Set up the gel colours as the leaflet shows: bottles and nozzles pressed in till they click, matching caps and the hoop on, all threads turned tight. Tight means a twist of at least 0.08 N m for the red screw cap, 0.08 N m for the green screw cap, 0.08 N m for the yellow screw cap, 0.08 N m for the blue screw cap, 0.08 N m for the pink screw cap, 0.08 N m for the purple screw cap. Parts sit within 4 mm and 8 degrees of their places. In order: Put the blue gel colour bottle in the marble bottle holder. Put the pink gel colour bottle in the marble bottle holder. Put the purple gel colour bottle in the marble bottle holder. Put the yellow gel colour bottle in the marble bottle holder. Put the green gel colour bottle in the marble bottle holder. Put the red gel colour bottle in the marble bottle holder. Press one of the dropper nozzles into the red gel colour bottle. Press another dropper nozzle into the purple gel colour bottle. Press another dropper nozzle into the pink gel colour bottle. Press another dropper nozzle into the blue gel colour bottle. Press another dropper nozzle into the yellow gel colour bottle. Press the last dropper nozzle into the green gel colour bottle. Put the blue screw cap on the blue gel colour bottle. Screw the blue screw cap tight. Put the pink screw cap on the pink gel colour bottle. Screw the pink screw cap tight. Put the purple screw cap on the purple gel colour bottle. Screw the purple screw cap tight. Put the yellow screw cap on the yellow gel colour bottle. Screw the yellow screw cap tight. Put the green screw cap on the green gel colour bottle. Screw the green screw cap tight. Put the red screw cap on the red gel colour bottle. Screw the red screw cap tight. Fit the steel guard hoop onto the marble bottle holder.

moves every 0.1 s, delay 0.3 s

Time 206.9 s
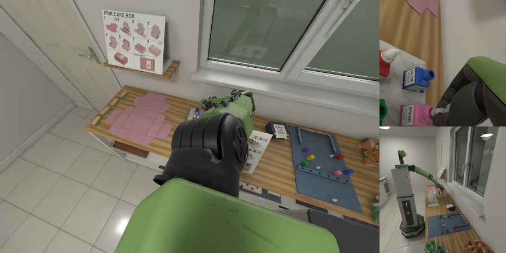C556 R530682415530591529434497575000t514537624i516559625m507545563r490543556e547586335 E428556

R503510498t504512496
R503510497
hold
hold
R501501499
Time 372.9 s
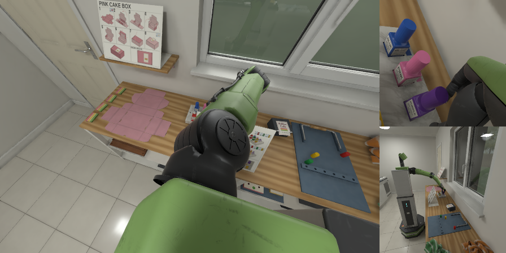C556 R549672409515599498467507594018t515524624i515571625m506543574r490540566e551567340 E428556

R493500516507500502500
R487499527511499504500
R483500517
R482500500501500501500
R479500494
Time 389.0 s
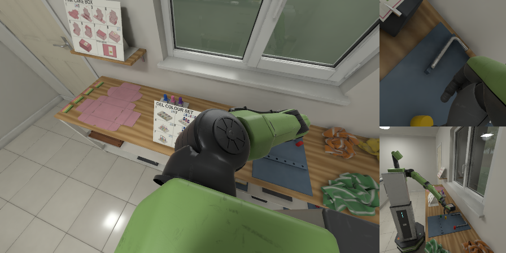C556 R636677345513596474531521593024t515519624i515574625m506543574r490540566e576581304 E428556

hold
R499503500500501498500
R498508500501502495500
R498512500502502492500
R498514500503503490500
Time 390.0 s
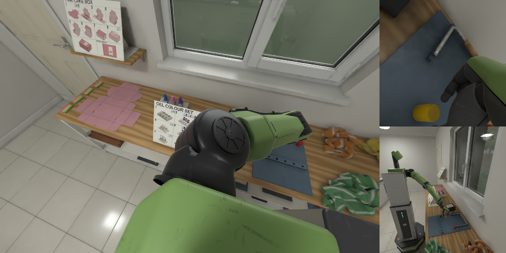C556 R636684343530592476538512592024t515519624i515574625m506543574r490540566e577580303 E428556

R500510500
R499506500
hold
R500500500
Rt500504500i500496500
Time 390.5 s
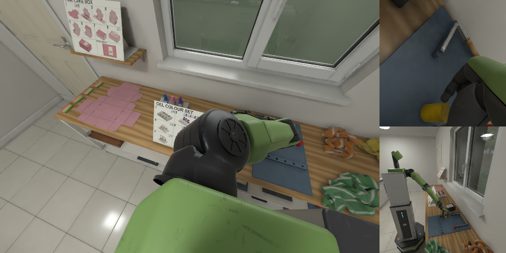C556 R636690343534591477539508592024t515519624i515574625m506543574r490540566e573589302 E428556

Rt500505500
Ri500496500
Rt500504500i500496500
Rt500503500i500496500
Rt500503500i500496500
Rt500503500i500496500
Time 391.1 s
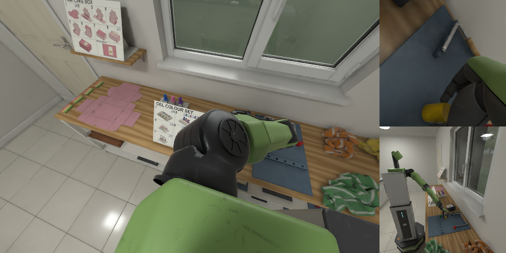C556 R636690343534591478539508592018t515524624i515571625m506543574r490540566e572589302 E428556

Rt500503500i500496500
Rt500504500i500498500
Rt500503499i500497499
Rt500507498i501492498m500500498r500501498
Rt501510497i502488497m500500497r500500497
Ri502489497m500500497r500500497
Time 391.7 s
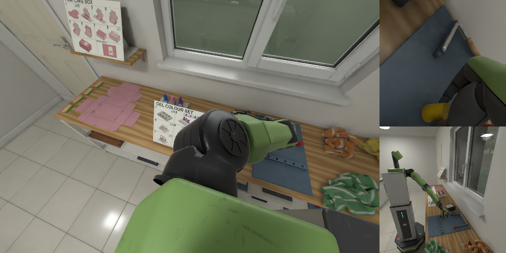C556 R636690343535591478539508592012t515528624i515566626m506543574r490540566e573589302 E428556

Rt501511497m500500497r500500497
Rt501509498i501491498m500500497r500500497
Rt500505499i500495499m500500497
Rt500504499i500496499m500500497r500501497
Rr500501498
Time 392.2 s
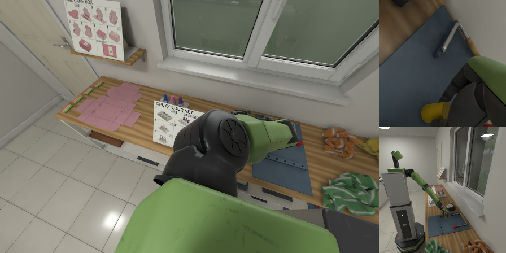C556 R636690343535591478539508592010t515529624i516565625m507543570r490540562e573589302 E428556

Rm500501499r500501499
hold
R500500500
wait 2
R501494500
R501487500
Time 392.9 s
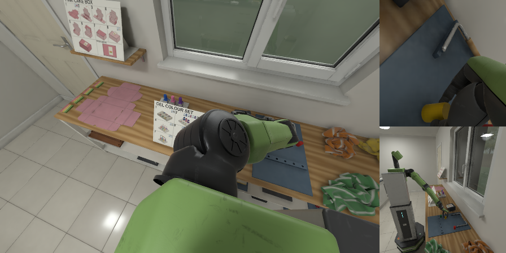C556 R636690343535591478538508592012t515528624i515565625m507544566r490541559e572589302 E428556

R500484501498499504500
R497486502496496509500
R491488507493490512500
R483491512491483513500
R476493516491477512500
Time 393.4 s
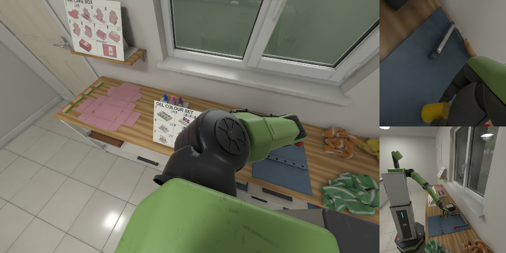C556 R636685343531592476537511592011t515528624i515565625m507544566r490541559e576581303 E428556

R471494517492475510500
R470494517493474508500t501504499
R468494517494473507500
R467494517495473507500
R466494518496473507500
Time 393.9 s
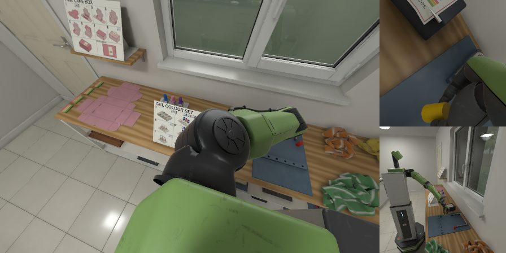C556 R625681350522593472500529596011t515528624i515565625m507544566r490541559e574579309 E428556

R466494519498473507500
R465493519499473506500
R464492519500473506500
R463492518500472506500
R462492518501472506500
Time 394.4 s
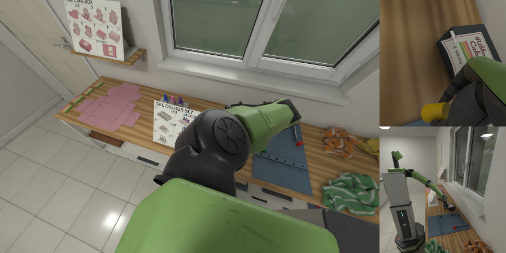C556 R608678360524594477451532581012t515528624i515565625m507544566r490541559e571578316 E428556

R462491519502473506500
R461490519503473507500t501506499i501494499
R460490518504473507500t501505499
R460490518505473506500t501506499
R460489517505473506500t501507499i501492498m500500499r500501499
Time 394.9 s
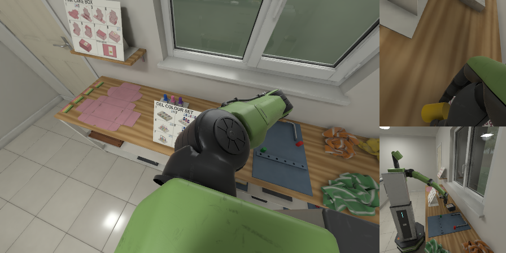C556 R589674371522597491416524548012t515528624i515565625m507544566r490541559e566575324 E428556

R460488516506473506500t500508498i501491497m500500498r500501498
R459487516507473506500t500509498i501490497m500500497
R458487516507474507500t500511497i501489497r500501498
R458486515507474507500t501511497i501490497
R459485514508474507500m500501499
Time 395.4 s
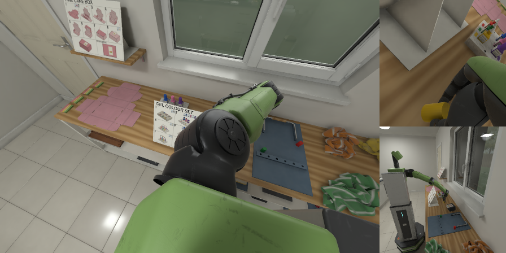C556 R568669381512599509401512503011t516528624i515564625m507544565r490542557e560572332 E428556

R459485512508474507500
R459484511509474507500
R461484510508476507500
R468486508507480506500
R476489505505485505500t500508498i501491498
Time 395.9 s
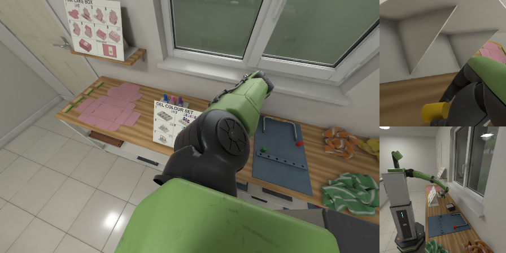C556 R546661389492597525409503458011t515529624i515564625m507545563r490543556e553567340 E428556

R487494502503492503500t501509498i502490498
R495498501501497501500t500506499i501494499
Rt500503500i501496499m500499501r500499501
Rm500499503r500499502
Rt500504499 B501500500
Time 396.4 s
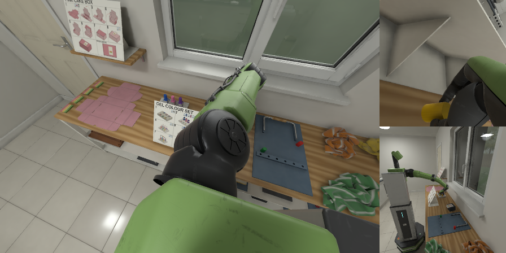C556 R533656393477593530424502436011t515529624i515565625m507545563r490543556e549565343 E428556

Rm500500503r500499502 B507500500
B518500500
R499500500 B532500499
B545500499
R496500501 B555500499
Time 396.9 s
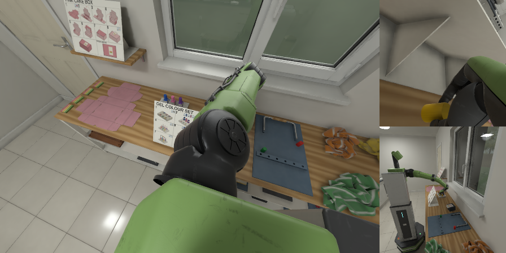C556 R532656393477593530424502436012t515528624i515565625m507544566r490542558e546565344 E428556

B562500499
B565500498
B566500498
B564500498
B558500499
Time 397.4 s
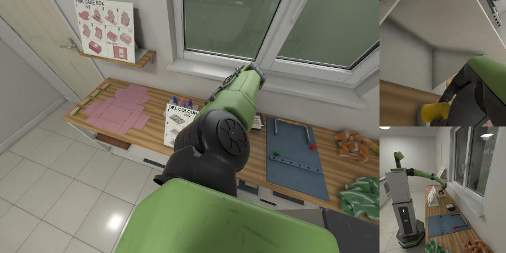C556 R533656393477593530424502436012t515528624i516565625m507544566r490541559e545565344 E428556

B549500499
B538500499
B525500499
B512500500
hold
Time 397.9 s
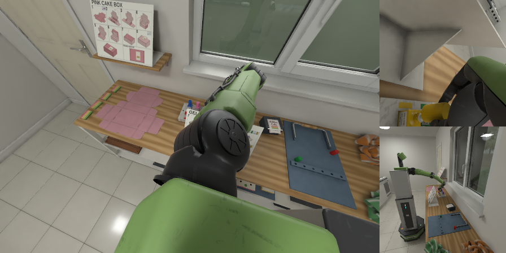C556 R533656393477593530424502436012t515528624i516565625m507544566r490541559e548565343 E428556

Rt501505499
hold
hold
hold
R497507500501504500500
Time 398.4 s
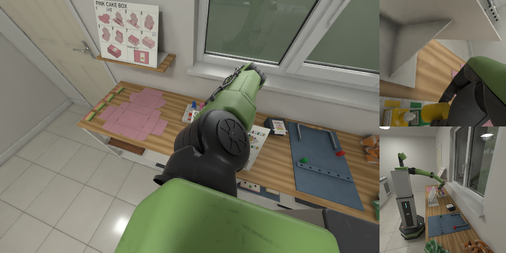C556 R533656393477593530424502436012t515528624i516565625m507544566r490541559e548565343 E428556

R496515501502508500500
R497518500502509500500
R498516500502508500500
R499509500501506500500
hold
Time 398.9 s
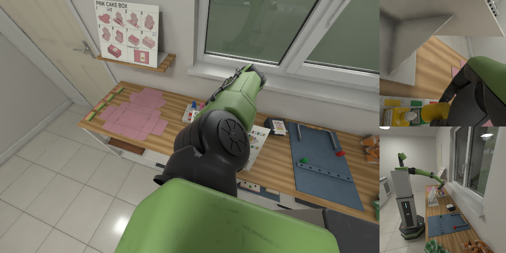C556 R532659393479592533419503441012t515528624i515565625m507544566r490541559e550567342 E428556

R500500500
hold
R500500499t501506499i500494499
R501503499501500499500t501508498i500493498m500500499r500501499
R502507499502501499500i501492498m500500498
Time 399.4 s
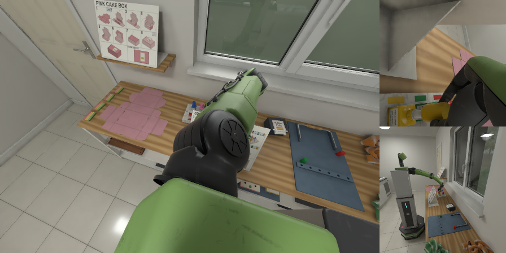C556 R531663393482592535415503447012t515528624i515565625m507544566r490541559e551568341 E428556

R501510499502504499500t501508498i501491498r500501498
R500511499501506499500m500500498
R499511499501507500500
R499511499501506500500
R500509500501506500500
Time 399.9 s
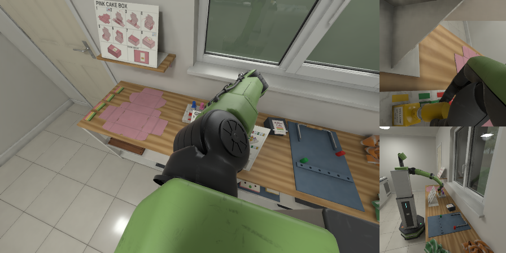C556 R532666393485591538413506451011t516529624i515565625m507544564r490543557e552570340 E428556

R500508500501505500500
R500506500501504500500
R499504500499505498500
R498503502491517493500t500509498i501491497m500501499r500501499
R496501503483530488500t501511498i502489497
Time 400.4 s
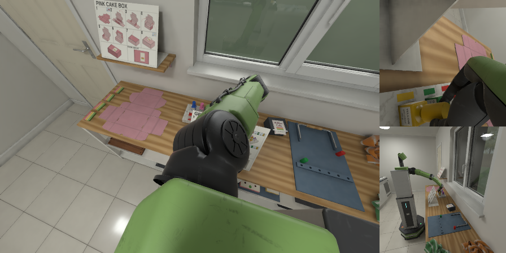C556 R532671393488591541409506460011t516529624i515565625m507544564r490543557e553573337 E428556

R497500504481536490500t502513497i502487496
R498500503483537496500t503515496i502486496
R500501503486537500500t503518495i502485496
R501500502488534502500t503514496i502488497
R501501501492522501500t501505499i501496499
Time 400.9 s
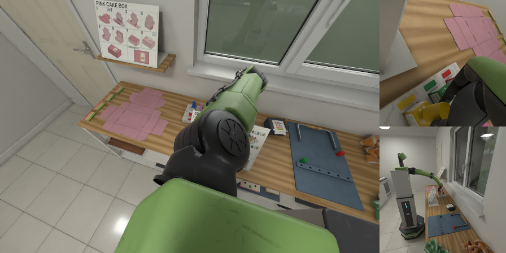C556 R532671394514598516401513503011t514528624i515563625m507545563r490544556e550566342 E428556

R501501500t500499500i500501500
R500501499499502500500t500497500i500502500
Rt500497500i500503500
Rt500496500i500503500
hold
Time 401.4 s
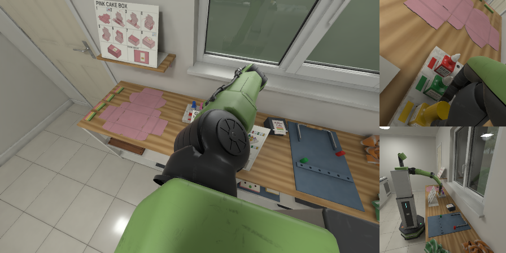C556 R532672394515599500407514534014t514526624i515565625m507545563r490544556e550566342 E428556

Rm500499503r500499502
Rt501500500i500502500m500499506r500499505
Rr500499505
Rm499500506r500499505
R498500495498500500500m499500506r500499505
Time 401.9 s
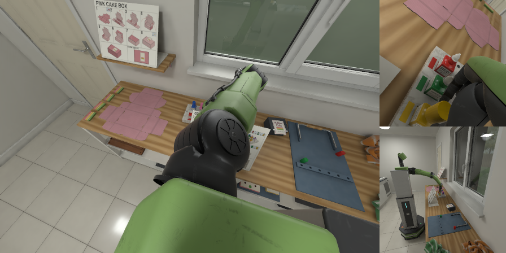C556 R532672394515599500407514534018t514523624i515569625m507544566r490543558e550566342 E428556

R498500489495500500500m500499504r500498504
R505500486494499500500m500500502r500499503
R512500488495499500500m500500502
R511500500500500500500
R506500513506501500500m500500501
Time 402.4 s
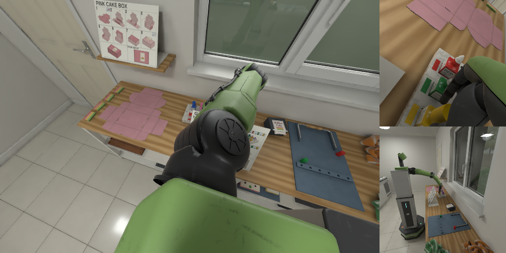C556 R532672390514599495407515532018t515523624i515570625m506543573r490540565e550565342 E428556

R508500520509501499500
R511500521509502499500
R495501517507502500500i499492499
R476500512506501501500i500493499
R475499500501500500500i500499500
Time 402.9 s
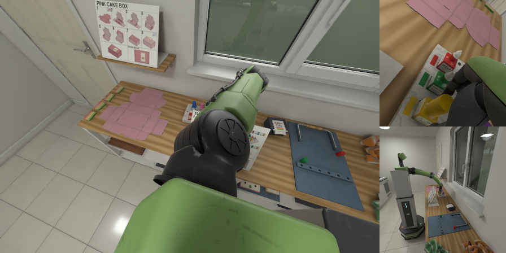C556 R537672395515599502407513534021t515523624i515574626m506544574r490541566e552567341 E428556

R487499487495499499500
R491500481492499499500
R490500481492499500500t505503500
R506499483493499500500t506507499
R524498487494499500500t504509499
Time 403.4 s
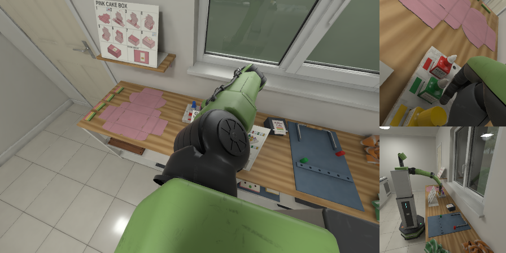C556 R529672394515599500407514534024t511517625i515570625m506543574r490541566e549565343 E428556

R524499499499500501500t501503500
R512500512505501501500t499500500
R509500519508502500500
R514500520508502499500t499499500
R512501512505501499500i499493499
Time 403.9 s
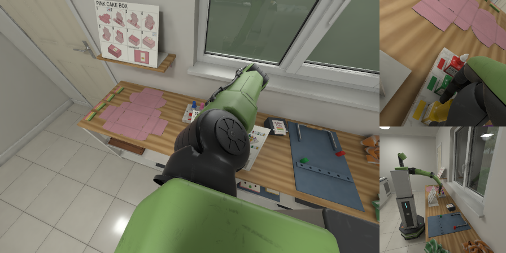C556 R534672391514599496406514532019t516525624i516574626m506543574r490541566e551566342 E428556

R507501503i500493499
R501500500501500500500
Ri500499500
R495500501
R481500506502500501500
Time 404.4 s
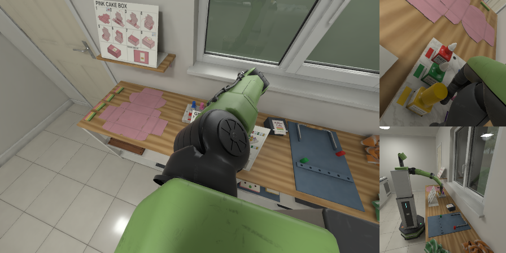C556 R538672396515599503407513535018t515523624i515570625m506543574r490541566e551568340 E428556

R468499508504500501500i501501500
R474499500500500500500i500501500
R488499487494499499500
R492500481492499499500
R491500480492499500500
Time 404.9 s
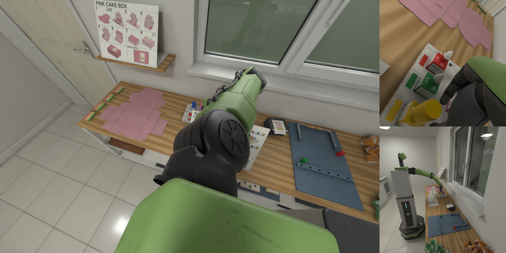C556 R529672398514599506407511535020t513521624i515570625m506543574r490541566e549567342 E428556

R506499482492499500500t507508499
R524499487494500500500t505510499
R524500500499501500500t502504500
R513500512505501500500t499500500
R509499518508501500500
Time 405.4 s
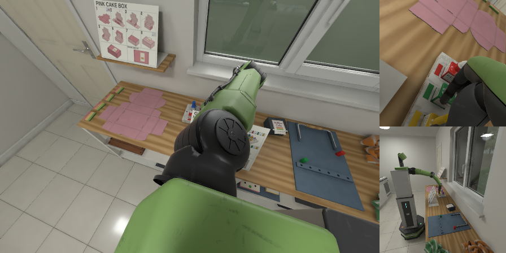C556 R532672389515599493407516532018t516524624i515570625m506543574r490541566e550564343 E428556

R510500519509501500500i500495499
R494501517508501500500t499499500i500492499
R476501512506501501500i500493499
R476499500500500500500i500499500
R487499487495499499500
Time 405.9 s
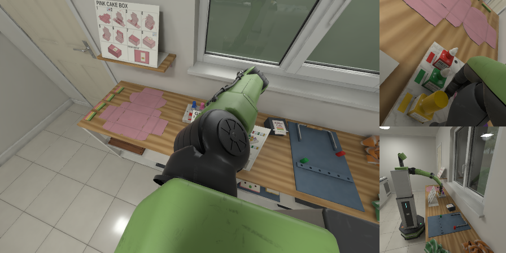C556 R535672397514599504407512535018t515524624i515571625m506543574r490541566e551568341 E428556

R490500482492499499500t502501500
R490500481492499500500t506504500i500501500
R506499482492499500500t508508500
R524499487494499500500t505510499
R524500499499500500500t501503500
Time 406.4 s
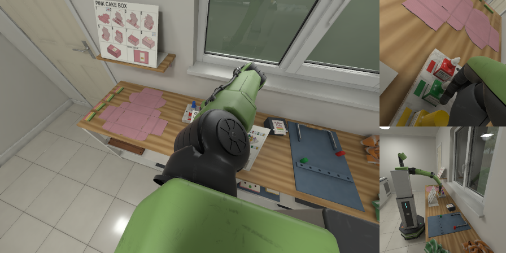C556 R527672392515599498407515533025t512516625i515570625m506543574r490541566e548564343 E428556

R512500512505501500500t499500500
R508500519508501500500
R510500520509502500500i499496500
R495501517507502500500t499499500i499493500
R476500512506501501500i500494500
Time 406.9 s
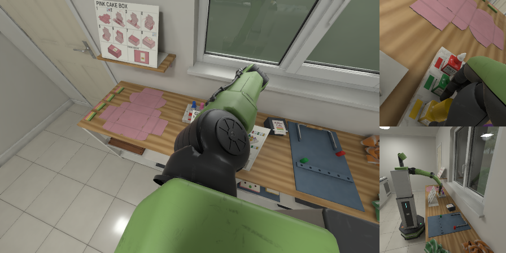C556 R535672393514599499407514533020t516524624i516576626m506543574r490541566e551566342 E428556

R475499500501500500500i500499500
R487499487495499499500
R490500481492499499500
R490500480492499500500t505504500
R506499482493499500500t507508500
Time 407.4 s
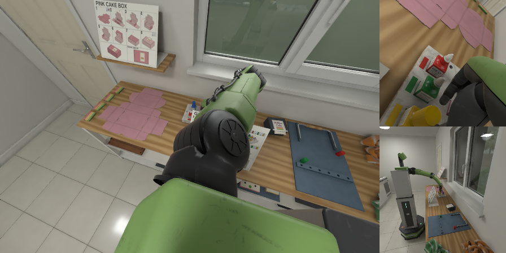C556 R529672396515599503407513535021t510520624i515570626m506543574r490541566e549566342 E428556

R524498487494499500500t505510499
R524499500499500500500t502504500
R512500512505501500500t499500500
R509500518508501500500t498498500
R511500519509502500500i499496499
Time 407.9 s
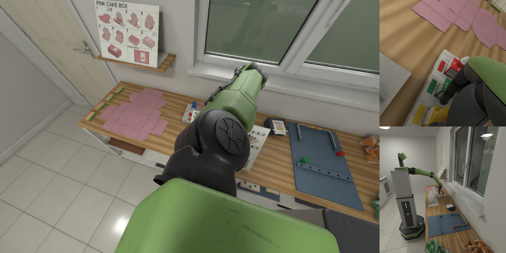C556 R534672389515599493407516532017t517525624i515571626m506543574r490541566e551565342 E428556

R495501518508502500500i499493499
R476501513506501501500i500494499
R475500501500500500500i500498500
R487500487494499499500i501500500
R490499481492499499500i500501500
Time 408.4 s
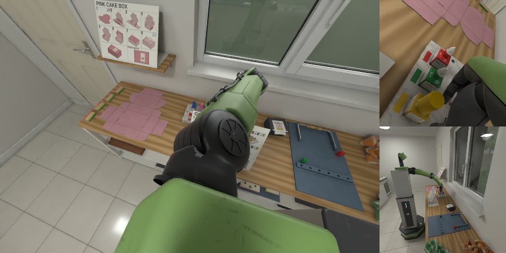C556 R531672398514599506407511535018t515523624i515570625m506543574r490541566e549568341 E428556

R489499481492499500500t506503500
R499499486t512506500
R510499494t512511500
R513500503502501500500t506509499
R509501508503501500500t500501500
